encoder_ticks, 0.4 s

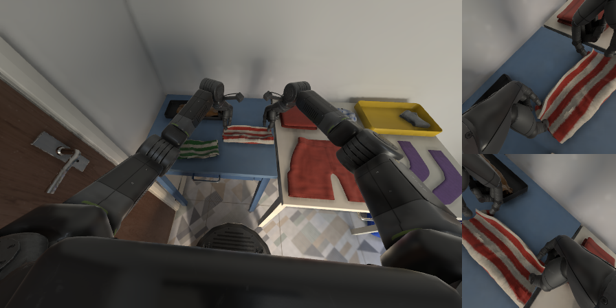R joints 68 18 -66 48 70 -65 12, 620 -121 815, -34 11 -93, 91 30 -30, 21, tips 15 22 125, 15 72 126, 7 43 74, -10 40 66, -22 39 59. L joints 57 4 -35 52 34 -78 13, 611 70 815, -32 -5 -95, -92 24 30, 21, tips 15 -22 124, 15 -72 125, 6 -44 74, -10 -40 66, -21 -39 60. Torso joints 297. Base. Head 5 55. Camera 84 6 1374, 54 5 -84, 9 -100 0
2827,2252,1292,2598,2846,1311,2185,21,15,22,125,15,72,126,7,43,74,-10,40,66,-22,39,59,2697,2097,1646,2640,2430,1162,2199,21,15,-22,124,15,-72,125,6,-44,74,-10,-40,66,-21,-39,60,297,0,0,2048,2105,2672

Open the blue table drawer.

2833,2261,1294,2617,2846,1298,2195,20,15,22,124,15,71,125,7,43,75,-10,40,66,-21,39,59,2698,2103,1648,2664,2432,1140,2207,21,15,-22,124,15,-72,125,6,-43,74,-10,-40,66,-21,-39,59,297,0,0,2048,2105,2672
